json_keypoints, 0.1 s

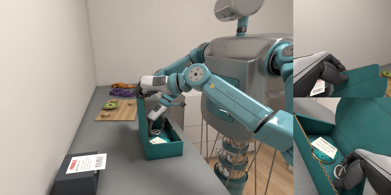R 422 -67 18, 0 0 -100, 97 26 0, 41, tips 14 17 124, 21 74 125, 5 73 125. L 509 52 256, 18 -72 -66, -93 8 -35, 0, tips 16 -38 124, 22 -53 125, 4 -50 124. Base. Camera 645 626 443, -24 -92 -32, -96 26 -3
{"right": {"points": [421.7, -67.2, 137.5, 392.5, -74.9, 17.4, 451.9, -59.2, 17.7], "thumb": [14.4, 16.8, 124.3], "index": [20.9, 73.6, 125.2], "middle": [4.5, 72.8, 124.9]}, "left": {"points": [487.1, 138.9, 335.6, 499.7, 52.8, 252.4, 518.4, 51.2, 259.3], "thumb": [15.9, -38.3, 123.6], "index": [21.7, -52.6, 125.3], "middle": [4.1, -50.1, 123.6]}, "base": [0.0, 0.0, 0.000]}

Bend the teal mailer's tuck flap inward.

{"right": {"points": [421.3, -67.5, 133.9, 398.8, -73.7, 13.9, 444.0, -61.8, 13.9], "thumb": [16.1, 30.8, 122.3], "index": [21.2, 64.2, 124.3], "middle": [4.2, 68.6, 124.7]}, "left": {"points": [473.7, 141.2, 326.8, 495.2, 54.3, 246.2, 513.0, 52.7, 255.2], "thumb": [16.7, -54.2, 117.4], "index": [20.1, -39.3, 119.5], "middle": [4.3, -47.3, 122.2]}, "base": [-0.1, 0.2, 0.000]}
